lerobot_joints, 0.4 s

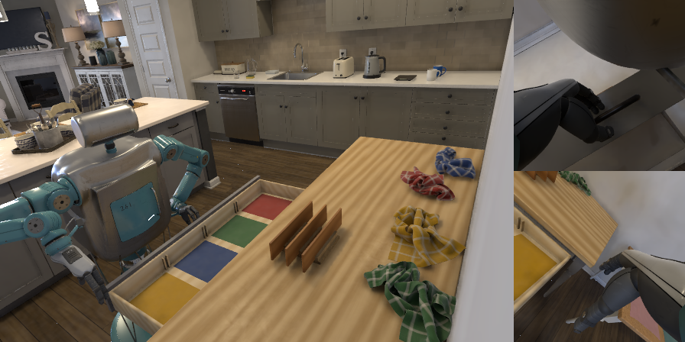R joints 6 94 14 134 -108 68 -131, 441 -350 984, 0 0 -100, 100 0 0, 96, tips 15 -12 123, 21 106 124, 4 106 125. L joints -15 60 -73 117 -116 -82 136, 227 209 775, 81 -29 -52, -54 0 -84, 37, tips 15 -21 124, 21 -73 125, 4 -74 125. Torso joints 233. Base. Camera 1265 -598 1616, -56 71 -43, 81 58 -11
{"right_j1.pos": 6.4, "right_j2.pos": 94.5, "right_j3.pos": 13.6, "right_j4.pos": 133.7, "right_j5.pos": -107.9, "right_j6.pos": 67.6, "right_j7.pos": -130.5, "right_grip.pos": 100, "right_thumb_x.pos": 15.0, "right_thumb_y.pos": -12.0, "right_thumb_z.pos": 123.1, "right_index_x.pos": 21.2, "right_index_y.pos": 105.6, "right_index_z.pos": 124.3, "right_middle_x.pos": 4.0, "right_middle_y.pos": 106.3, "right_middle_z.pos": 125.3, "left_j1.pos": -14.7, "left_j2.pos": 60.3, "left_j3.pos": -72.9, "left_j4.pos": 116.8, "left_j5.pos": -115.8, "left_j6.pos": -82.0, "left_j7.pos": 136.2, "left_grip.pos": 38, "left_thumb_x.pos": 14.8, "left_thumb_y.pos": -21.4, "left_thumb_z.pos": 124.3, "left_index_x.pos": 20.9, "left_index_y.pos": -72.5, "left_index_z.pos": 125.4, "left_middle_x.pos": 4.3, "left_middle_y.pos": -73.7, "left_middle_z.pos": 125.1, "t1.pos": 232.6, "forward.pos": 0.0, "left.pos": 0.0, "turn_left.pos": 0.0}

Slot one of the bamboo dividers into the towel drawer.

{"right_j1.pos": 6.4, "right_j2.pos": 94.4, "right_j3.pos": 13.6, "right_j4.pos": 133.7, "right_j5.pos": -107.9, "right_j6.pos": 67.6, "right_j7.pos": -130.5, "right_grip.pos": 100, "right_thumb_x.pos": 15.0, "right_thumb_y.pos": -12.0, "right_thumb_z.pos": 123.1, "right_index_x.pos": 21.2, "right_index_y.pos": 105.6, "right_index_z.pos": 124.3, "right_middle_x.pos": 4.0, "right_middle_y.pos": 106.3, "right_middle_z.pos": 125.3, "left_j1.pos": -17.1, "left_j2.pos": 67.5, "left_j3.pos": -73.4, "left_j4.pos": 118.4, "left_j5.pos": -117.3, "left_j6.pos": -85.9, "left_j7.pos": 140.1, "left_grip.pos": 38, "left_thumb_x.pos": 14.9, "left_thumb_y.pos": -21.0, "left_thumb_z.pos": 124.0, "left_index_x.pos": 20.8, "left_index_y.pos": -72.6, "left_index_z.pos": 125.4, "left_middle_x.pos": 4.3, "left_middle_y.pos": -72.6, "left_middle_z.pos": 125.1, "t1.pos": 232.6, "forward.pos": -0.2, "left.pos": -0.1, "turn_left.pos": 0.0}
